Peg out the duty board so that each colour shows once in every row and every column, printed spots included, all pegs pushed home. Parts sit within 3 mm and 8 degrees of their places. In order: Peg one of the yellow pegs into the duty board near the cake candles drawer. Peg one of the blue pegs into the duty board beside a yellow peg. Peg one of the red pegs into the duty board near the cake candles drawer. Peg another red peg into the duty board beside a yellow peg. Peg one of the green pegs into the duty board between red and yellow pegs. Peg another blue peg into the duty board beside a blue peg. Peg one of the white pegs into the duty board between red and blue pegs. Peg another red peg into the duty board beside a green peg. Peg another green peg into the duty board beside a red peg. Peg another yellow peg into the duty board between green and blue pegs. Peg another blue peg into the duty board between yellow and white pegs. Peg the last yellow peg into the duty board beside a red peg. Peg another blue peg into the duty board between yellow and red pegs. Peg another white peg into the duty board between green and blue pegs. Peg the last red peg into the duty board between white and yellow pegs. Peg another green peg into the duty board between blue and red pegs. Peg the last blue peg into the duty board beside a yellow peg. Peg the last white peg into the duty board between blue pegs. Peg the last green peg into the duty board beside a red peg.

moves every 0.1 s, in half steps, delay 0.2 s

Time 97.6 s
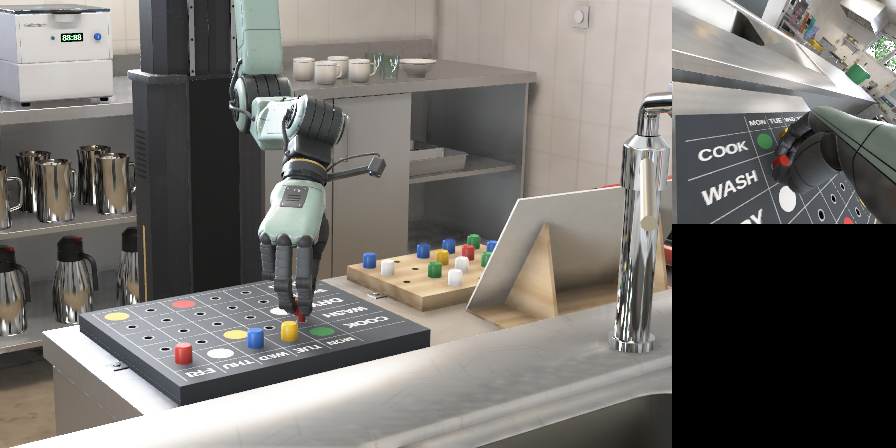C514 R491619621500600497475498403012t520542648i530574649m508573649r487552568e468566735

R500504500t500503499i500498499m500498499
R500500500t501500500i500501500m500501500
Rt500499500
R500498500i500501500m500501500
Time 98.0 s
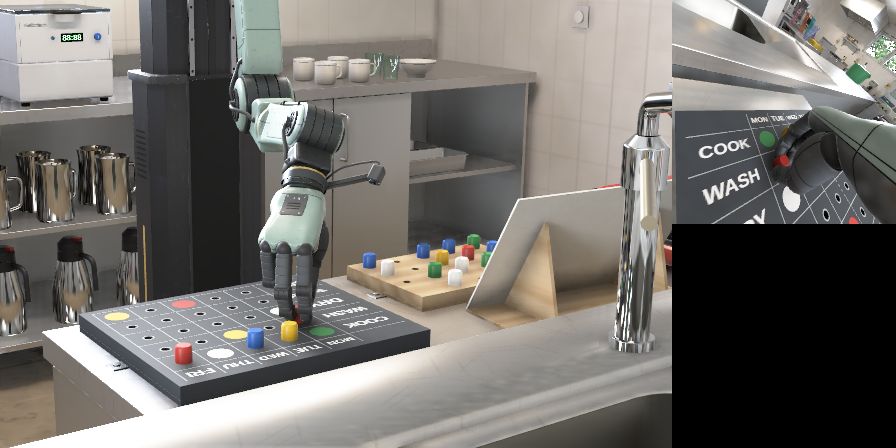C514 R491621621500600497475497403013t520541648i531574649m507573649r487552568e468566734

R500492500t500499500i500501500m500501500
R500484500t500497500i500503500m500503500
R502472499t500492500i500507500m500507500r500498503
R504464503t500493500r500497507
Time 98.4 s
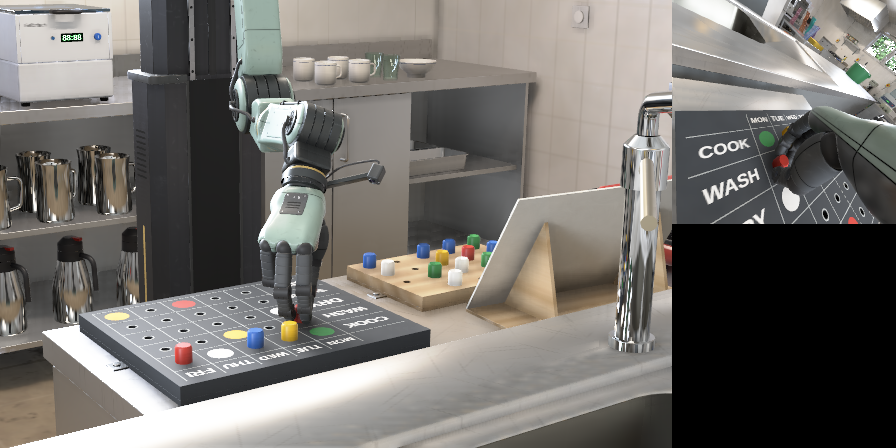C514 R491620621500600498475498403017t520539648i531576649m507575649r487552568e468566734

R518462520i500503500m501503500r500497508
R535466541i500500501r500498507
R551476562i500498501r500499505
R565488576503500501500
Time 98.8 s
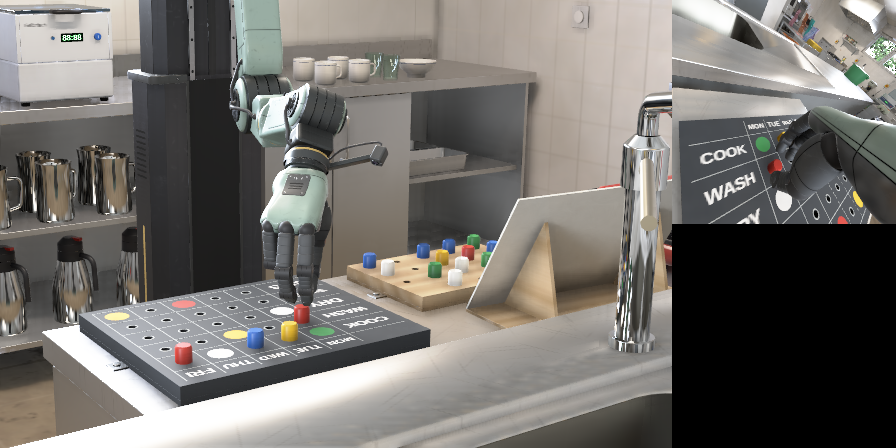C514 R494612623500600497475497403030t520532648i531582649m508581649r487549575e469566737

R569496580i500499500m500500501r500500502
R569500580
R567504581
R569502580504498498500
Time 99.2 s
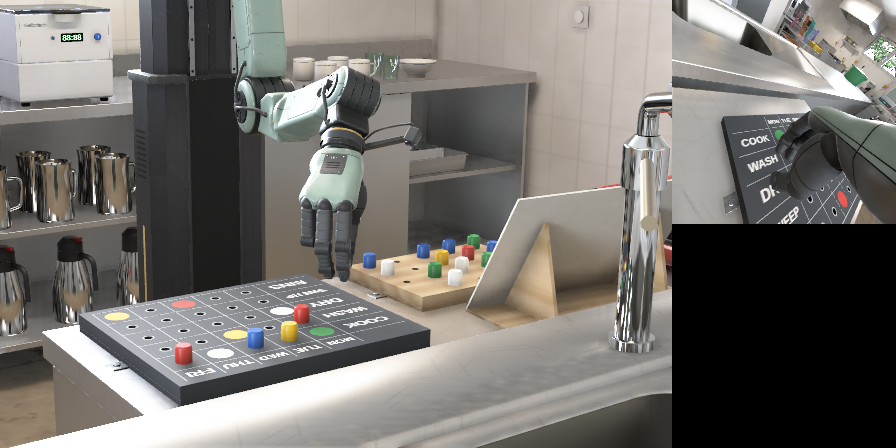C514 R508609640500600497475497403029t520532648i531580650m508581650r487548579e469568746

R570502582
R570502582504500500500
R570504582
R568504578
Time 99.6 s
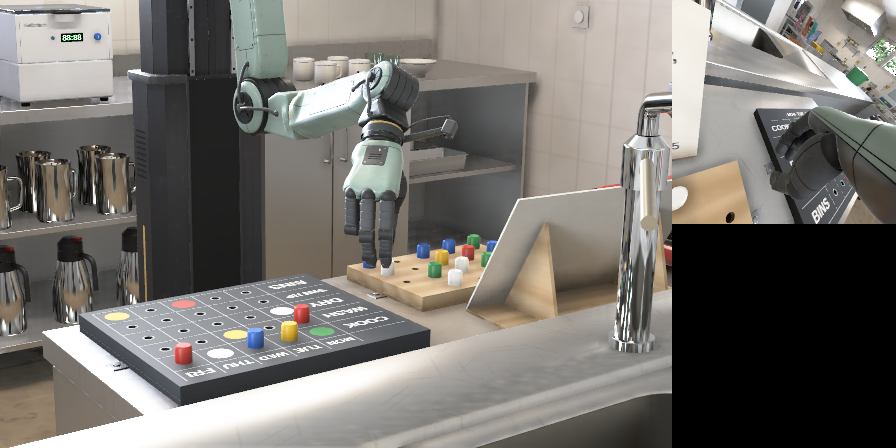C514 R523609658500600498475498403029t520532648i531581650m508580650r487548579e469569751

R560512571
R553520561
R535524541
R519524522
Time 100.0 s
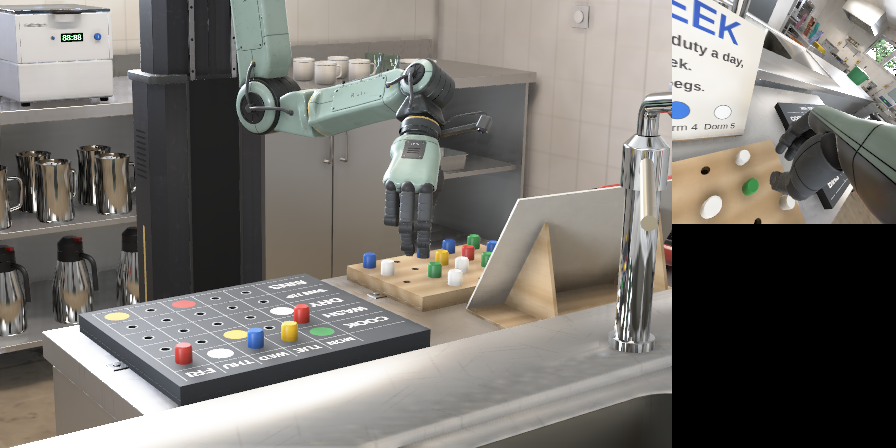C514 R537611674499600499475499403029t520532648i531581650m508580650r487548579e471569753

R508516507
hold
R498500501502500499500
hold
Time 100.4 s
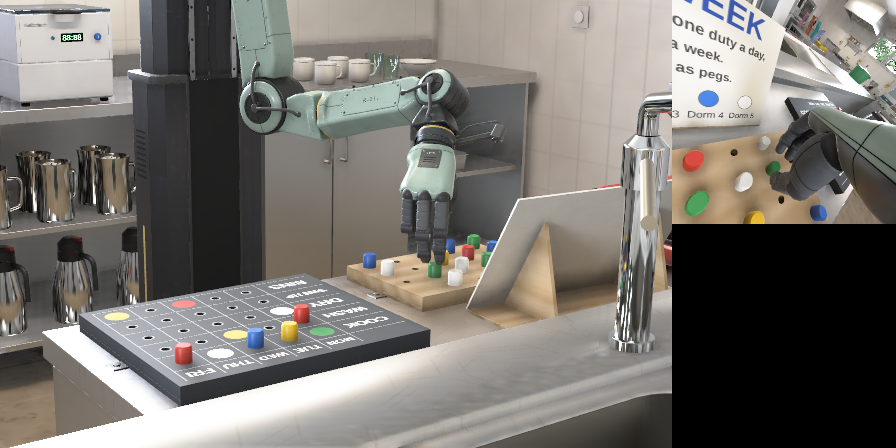C514 R541615679500600499475499403029t520532648i531581650m508580650r487548579e471568753

R500502500
R500514500
R500524500i500498500m500497500
R500526500t500504501i500494500m500494500
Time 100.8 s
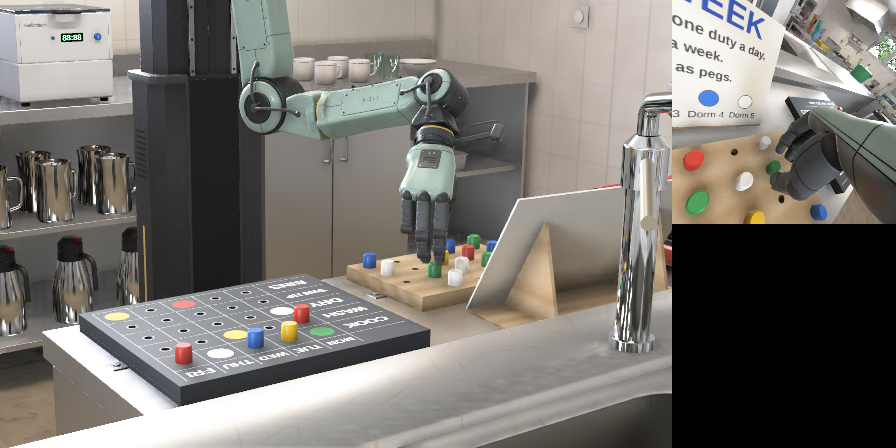C514 R541615679500600500475500403029t520532648i531581650m508580650r487548579e471568753

R500522500
R498512501i500494500m500495500
Rt500502500i500499500m500499500
R500500500t500507498i499496499m500496499r500500499
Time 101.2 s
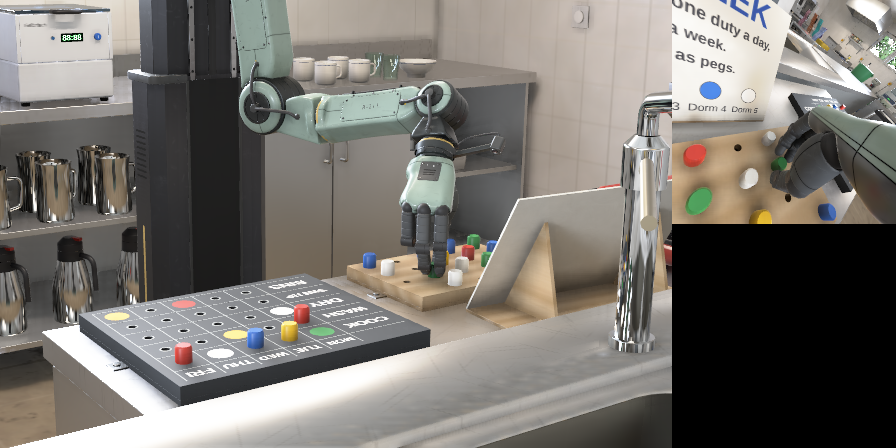C514 R541621679500600500475500403021t520535649i531575650m508575650r487548579e471569754

Rt500503500i500498500m500498500r500500501
Ri500495500m500494500
Rt500505499i500498499m500498499r500501500
Rt501514496i499495498m499494497r500500497
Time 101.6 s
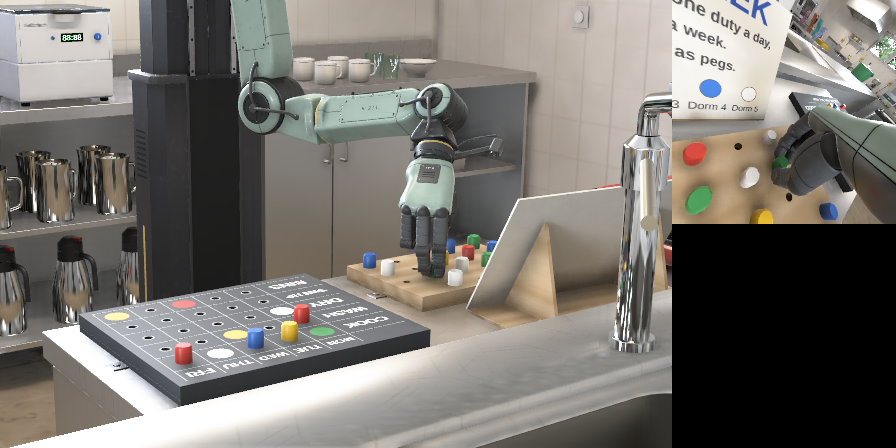C514 R541621679500600500475500403016t520537649i531573650m508573650r487548580e471569754

Rt502523492i498492497m499492495r500500496
Rt502522492i498491497m499490495
R500498500t502522492i498488496m500489495r500500496
R500490500t502521493
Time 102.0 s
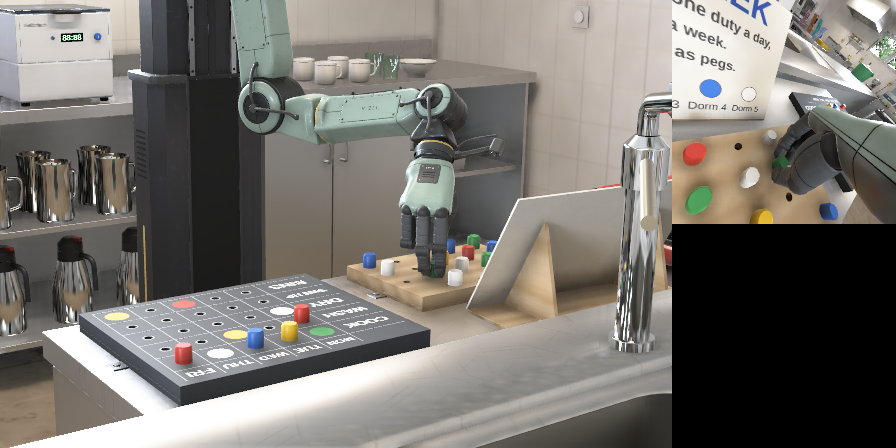C514 R541621679500600500475500403012t520540648i531572650m508571650r487548577e471569754

R500482500r500500497
R500468500r500501497
R498456496
R484448481r500501497
